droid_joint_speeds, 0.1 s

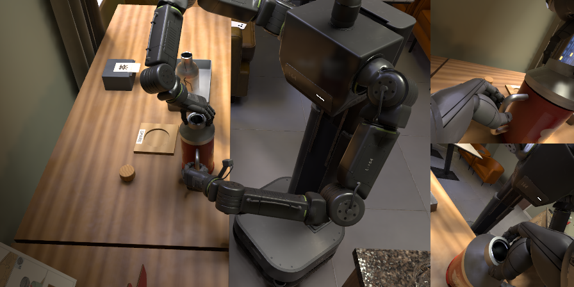R joints 117 28 -131 92 150 -81 -121, 432 -126 221, 0 0 -100, -94 34 0, 49, tips 12 11 104, 18 73 105, 4 73 105, -11 69 102, -23 70 91. L joints 32 20 -41 86 89 -56 11, 479 -54 111, -50 -71 -50, -82 58 0, 12, tips 13 -27 104, 18 -52 105, 3 -51 105, -11 -52 102, -23 -54 91. Torso joints 763. Base. Camera 824 533 964, -39 -55 -74, -83 56 2

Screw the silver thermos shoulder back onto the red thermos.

[0.02, 0.06, -0.02, 0.05, 0.05, 0.11, 0.14, 0.59, 0.008, 0.033, -0.024, -0.003, -0.032, -0.010, -0.001, -0.021, -0.006, 0.000, 0.000, 0.000, 0.000, 0.000, 0.000, 0.00, 0.00, 0.00, 0.01, 0.00, 0.00, 0.01, 0.85, 0.000, 0.000, 0.000, 0.000, 0.000, 0.000, 0.000, 0.000, 0.000, 0.000, 0.000, 0.000, 0.000, 0.000, 0.000, 0.000, 0.000, 0.000, 0.00]
